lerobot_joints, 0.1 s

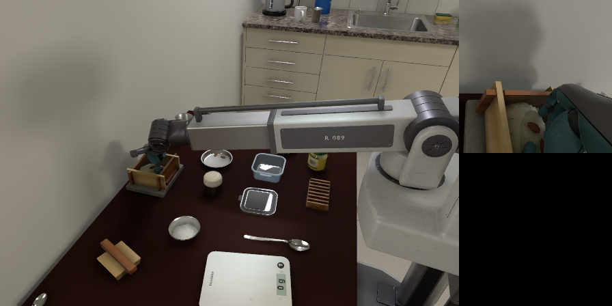R joints -10 79 205 -32 -57 61, 807 57 47, -1 0 -100, 78 -63 -1, 22, tips 17 19 106, 17 76 105, 7 36 86, -9 30 76, -18 33 67. Torso joints 625. Base. Camera 203 786 768, 32 -74 -58, -92 -40 0
{"j1.pos": -9.7, "j2.pos": 79.3, "j3.pos": 204.5, "j4.pos": -31.9, "j5.pos": -57.5, "j6.pos": 60.6, "grip.pos": 24, "thumb_x.pos": 16.6, "thumb_y.pos": 18.9, "thumb_z.pos": 105.9, "index_x.pos": 16.5, "index_y.pos": 76.1, "index_z.pos": 105.1, "middle_x.pos": 6.7, "middle_y.pos": 36.0, "middle_z.pos": 86.0, "ring_x.pos": -8.6, "ring_y.pos": 30.0, "ring_z.pos": 76.2, "little_x.pos": -18.3, "little_y.pos": 32.6, "little_z.pos": 67.5, "t1.pos": 625.4, "forward.pos": 0.0, "left.pos": 0.0, "turn_left.pos": 0.0}

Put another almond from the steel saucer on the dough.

{"j1.pos": -9.8, "j2.pos": 79.5, "j3.pos": 203.7, "j4.pos": -31.8, "j5.pos": -57.7, "j6.pos": 60.6, "grip.pos": 25, "thumb_x.pos": 16.6, "thumb_y.pos": 18.1, "thumb_z.pos": 106.0, "index_x.pos": 17.0, "index_y.pos": 76.0, "index_z.pos": 104.7, "middle_x.pos": 6.6, "middle_y.pos": 35.9, "middle_z.pos": 86.0, "ring_x.pos": -8.5, "ring_y.pos": 30.7, "ring_z.pos": 77.5, "little_x.pos": -18.3, "little_y.pos": 32.6, "little_z.pos": 70.5, "t1.pos": 625.4, "forward.pos": 0.0, "left.pos": 0.0, "turn_left.pos": 0.0}
